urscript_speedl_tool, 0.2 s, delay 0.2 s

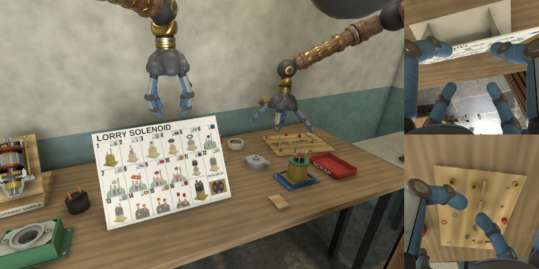R 360 465 1011, 0 100 -2, 50 1 86, 25, tips 0 -22 162, 146 0 158, 0 22 163, -146 0 158. L -106 240 713, 0 100 0, 62 0 78, 86, tips 0 52 179, 53 0 179, 0 -53 179, -53 0 179. Base. Camera 569, -1 43 90, 100 3 0

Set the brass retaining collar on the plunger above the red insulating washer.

speedl(in_tool([0.103, 0.129, 0.094, 0.00, -0.01, -0.49]), a=5) # right
rq_move(223) # right
set_thumb([0.000, 0.000, 0.000]) # right
set_index([0.000, 0.000, 0.000]) # right
set_middle([0.000, 0.000, 0.000]) # right
set_ring([0.000, 0.000, 0.000]) # right
speedl(in_tool([0.000, 0.000, 0.000, 0.00, 0.00, 0.00]), a=5) # left
rq_move(143) # left
set_thumb([0.000, 0.000, 0.000]) # left
set_index([0.000, 0.000, 0.000]) # left
set_middle([0.000, 0.000, 0.000]) # left
set_ring([0.000, 0.000, 0.000]) # left
set_base([0.000, 0.000, 0.00])
